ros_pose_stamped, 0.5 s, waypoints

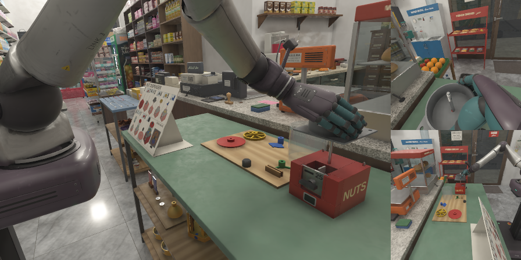R 670 -210 220, 70 -2 -71, -1 -100 2, 96, tips 15 -15 121, 21 107 123, 4 105 126, -12 106 122, -28 100 105. Base. Camera 128 -511 391, 45 84 -31, 87 -50 -7
pose: {position: {x: 0.6701, y: -0.2100, z: 0.2196}, orientation: {x: 0.924, y: -0.002, z: 0.381, w: 0.011}}
gripper: {position: 0.0960}
thumb: {thumb_x: 0.0150, thumb_y: -0.0150, thumb_z: 0.1212}
index: {index_x: 0.0209, index_y: 0.1069, index_z: 0.1232}
middle: {middle_x: 0.0038, middle_y: 0.1046, middle_z: 0.1262}
ring: {ring_x: -0.0124, ring_y: 0.1056, ring_z: 0.1219}
little: {little_x: -0.0277, little_y: 0.0998, little_z: 0.1047}
base: {forward: 0.0000, left: 0.0000, turn_left: 0.000}

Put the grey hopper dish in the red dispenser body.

pose: {position: {x: 0.6700, y: -0.2093, z: 0.1467}, orientation: {x: 0.925, y: 0.001, z: 0.380, w: 0.009}}
gripper: {position: 0.0909}
thumb: {thumb_x: 0.0141, thumb_y: -0.0013, thumb_z: 0.1242}
index: {index_x: 0.0208, index_y: 0.0953, index_z: 0.1267}
middle: {middle_x: 0.0044, middle_y: 0.0948, middle_z: 0.1271}
ring: {ring_x: -0.0120, ring_y: 0.1008, ring_z: 0.1233}
little: {little_x: -0.0280, little_y: 0.1010, little_z: 0.1036}
base: {forward: -0.0001, left: 0.0000, turn_left: 0.000}
